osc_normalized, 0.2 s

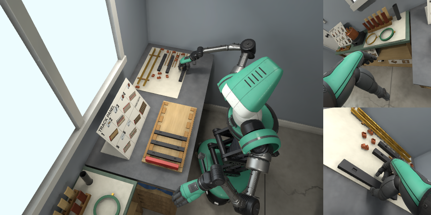R 311 -612 839, 1 -1 -100, 91 -42 1, 22, tips 15 21 124, 15 72 125, 6 43 74, -10 40 66, -22 39 59. L 515 386 1026, 1 -1 -100, -99 -17 -1, 96, tips 15 12 123, 21 -106 124, 4 -106 125, -13 -107 122, -28 -104 102. Base. Camera 662 646 2046, -8 -60 -80, -99 14 0

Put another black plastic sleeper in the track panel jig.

[0.001, -0.001, -0.050, 0.000, 0.000, 0.000, 0.55, 0.000, 0.000, 0.000, 0.000, 0.000, 0.000, 0.000, 0.000, 0.000, 0.000, 0.000, 0.000, 0.000, 0.000, 0.000, 0.000, 0.000, 0.000, 0.000, 0.000, 0.000, -1.00, 0.000, 0.000, 0.000, 0.000, 0.000, 0.000, 0.000, 0.000, 0.000, 0.000, 0.000, 0.000, 0.000, 0.000, 0.000, 0.000, 0.000, 0.000]
